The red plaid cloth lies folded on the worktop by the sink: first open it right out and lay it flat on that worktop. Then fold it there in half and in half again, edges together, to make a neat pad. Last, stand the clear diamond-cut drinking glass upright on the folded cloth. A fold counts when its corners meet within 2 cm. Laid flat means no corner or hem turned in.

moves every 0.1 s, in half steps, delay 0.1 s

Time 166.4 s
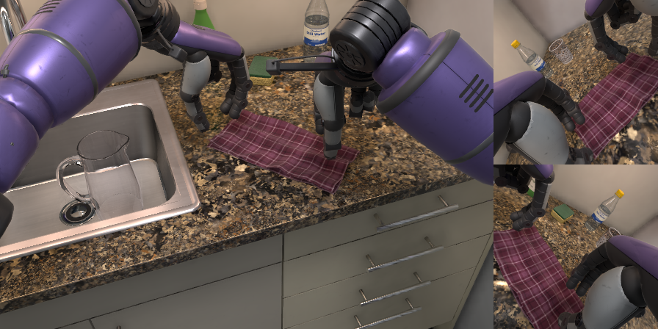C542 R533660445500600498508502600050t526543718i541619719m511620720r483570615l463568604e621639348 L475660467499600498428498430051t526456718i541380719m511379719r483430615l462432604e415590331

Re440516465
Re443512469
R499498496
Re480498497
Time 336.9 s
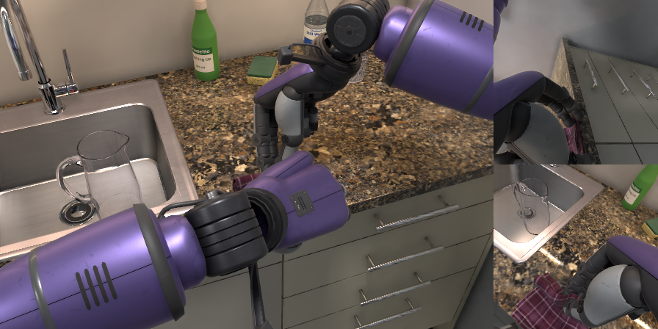C542 R505670431489591460451530582000t526568718i542591720m512591721r482575598l461574589e635612369 L510676403483579559409511459074t526468717i542368719m511368719r483430616l462431604e384618292

hold
R502498494 L499500497
R502496490499498502500 L497498497
R500496489499496502500 L495498496
R497498490499496502500 L495498496500502500500
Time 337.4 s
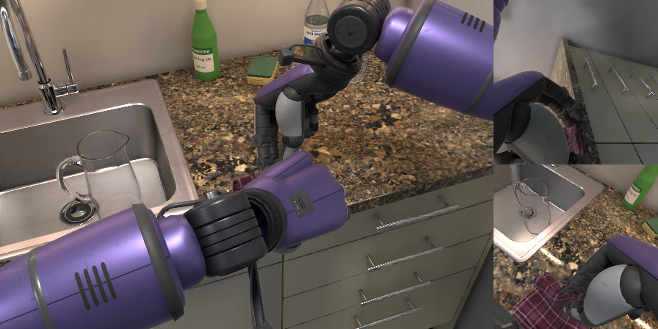C542 R506670430489591460450530581000t526568718i542591720m512591721r482575598l461574589e636612369 L510676403483579559409510459074t526468717i542368719m511368719r483430616l462431604e383617292

R497498490499496502500 L495500496
R497498490499494502500 L495500496
R497496490 L495500496
R495498490499496502500 L495500496
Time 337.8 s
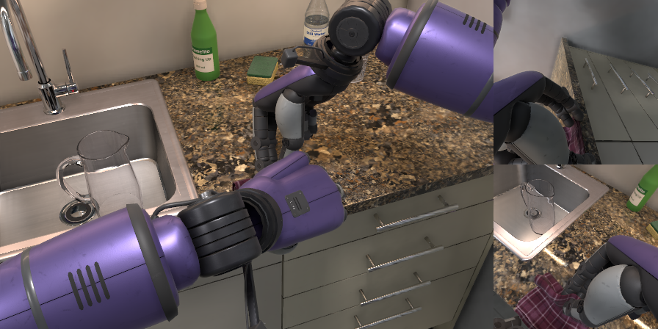C542 R505670429489591459447530579000t526568718i542591720m512591721r482575598l461574589e636613369 L508676402483579559409510460074t526468717i542368719m511368719r483430616l462431604e382617291

R496498492
L499500497
Lt501501501
hold
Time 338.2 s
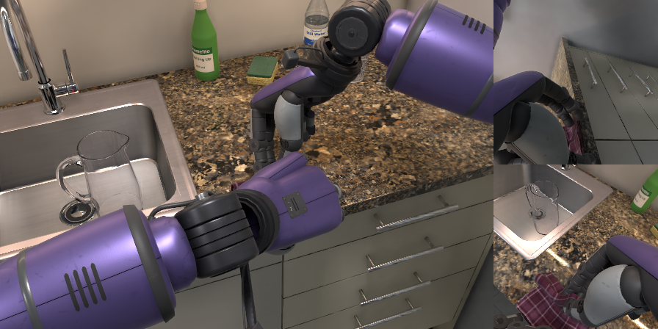C542 R504670428489590458445530578000t526568718i542591720m512591721r482575598l461574589e636613369 L508676402483579559409510460073t526468717i542368719m511368719r483430616l462431604e381616291

L501498498502500501500
L503492492509500503500
L505484487517500506500
L504472489521500506500
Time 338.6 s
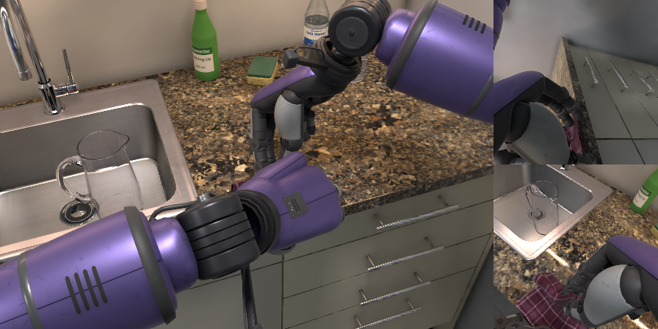C542 R504670428489590458445530578000t526568718i542591720m512591721r482575598l461574589e636613369 L508675402482578561409510460074t527468718i542368719m511368719r483430616l462431604e382617290

L499466502523500506500t499500499
L494478521519500507500
L491496535512500507500
L494510534509502503500
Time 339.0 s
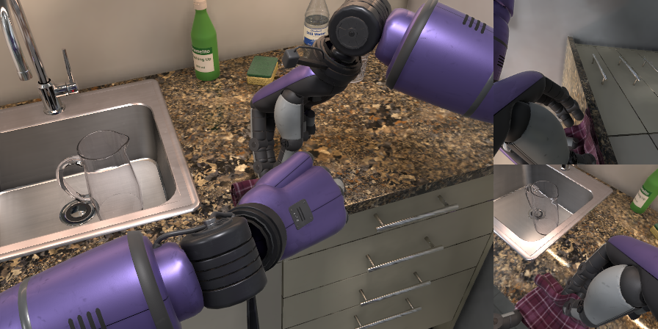C542 R504670428489590458445530578000t526568718i542591720m512591721r482575598l461574589e636613369 L507669403479567571409513461074t526468718i542368719m511368719r483430616l462431604e382622286

L497516520506502502500
L499520504
L501518498
L501514496
